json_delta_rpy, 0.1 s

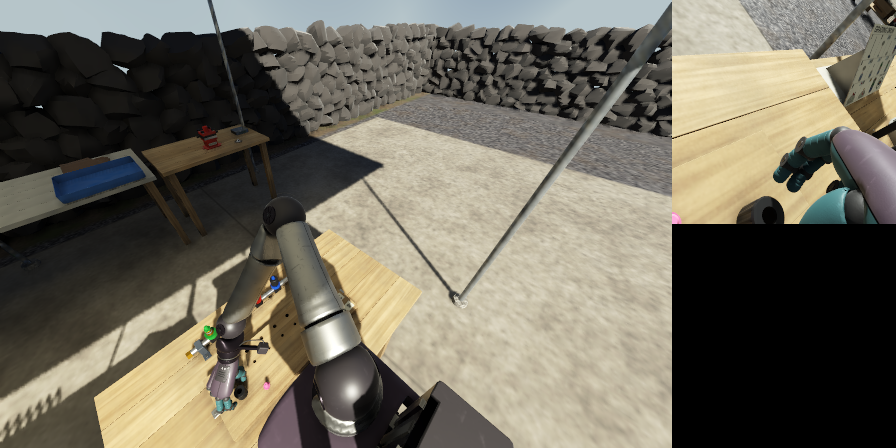R 326 184 53, -1 -2 -100, -50 87 -1, 49, tips 15 15 124, 23 78 125, 7 79 126, -10 40 66, -21 39 60. Base. Camera 0 94 886, 51 -53 -68, -72 -69 0

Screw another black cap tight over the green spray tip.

{"arm": {"position": {"x": -0.1, "y": -0.1, "z": -6.8}, "grip": 0.41, "thumb": {"thumb_x": -0.1, "thumb_y": 2.4, "thumb_z": 0.0}, "index": {"index_x": 0.0, "index_y": -2.4, "index_z": 0.0}, "middle": {"middle_x": 0.0, "middle_y": -2.4, "middle_z": 0.0}}}
